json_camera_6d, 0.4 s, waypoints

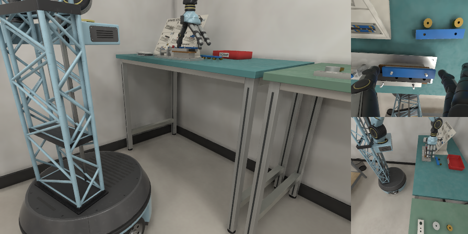R 79 -420 1195, 0 93 36, 64 28 -71, 152, tips 0 -89 176, 30 124 157, 0 86 178, -30 124 157. Base. Camera 951, 1 -94 -35
{"arm": {"position": [0.079, -0.420, 1.195], "rotation": [0.767, -0.227, 0.600, 0.642, 0.278, -0.715], "gripper": 0.152, "thumb": [0.000, -0.089, 0.176], "index": [0.030, 0.124, 0.157], "middle": [0.000, 0.086, 0.178], "ring": [-0.030, 0.124, 0.157]}, "base": [0.000, 0.000, 0.000]}

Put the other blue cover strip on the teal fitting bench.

{"arm": {"position": [0.078, -0.420, 1.195], "rotation": [0.767, -0.227, 0.600, 0.642, 0.278, -0.715], "gripper": 0.121, "thumb": [0.000, -0.075, 0.176], "index": [0.030, 0.124, 0.158], "middle": [0.000, 0.073, 0.178], "ring": [-0.030, 0.124, 0.157]}, "base": [0.000, 0.000, 0.000]}
